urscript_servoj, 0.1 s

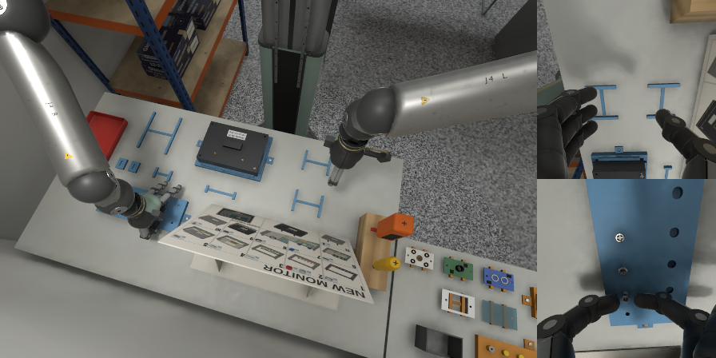R joints 74 23 -120 61 -51 4 -47, 577 -229 26, 0 1 -100, -100 -1 0, 14, tips 0 -16 129, 23 102 129, 0 15 131, -23 102 129. L joints 85 47 -125 127 -60 -25 -23, 330 225 130, -1 0 -100, 99 -11 -1, 69, tips 0 44 145, 23 -43 147, 0 -43 147, -23 -43 147. Torso joints 924. Base. Camera 642 134 789, -33 -11 -94, -27 96 -2
servoj([1.2928, 0.4037, -2.1010, 1.0659, -0.8818, 0.0675, -0.8248]) # right
rq_move(227) # right
set_thumb([0.000, -0.016, 0.129]) # right
set_index([0.023, 0.102, 0.129]) # right
set_middle([0.000, 0.015, 0.131]) # right
set_ring([-0.023, 0.102, 0.129]) # right
servoj([1.4751, 0.8263, -2.1756, 2.2104, -1.0411, -0.4355, -0.3930]) # left
rq_move(116) # left
set_thumb([0.000, 0.044, 0.145]) # left
set_index([0.023, -0.043, 0.147]) # left
set_middle([0.000, -0.043, 0.147]) # left
set_ring([-0.023, -0.043, 0.147]) # left
set_torso([0.924])
set_base([0.000, 0.000, 0.0000])

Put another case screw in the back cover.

rq_move(238) # right
set_thumb([0.000, -0.012, 0.129]) # right
set_middle([0.000, 0.011, 0.131]) # right
set_ring([-0.023, 0.103, 0.129]) # right
rq_move(115) # left
set_base([0.000, 0.000, -0.0002])
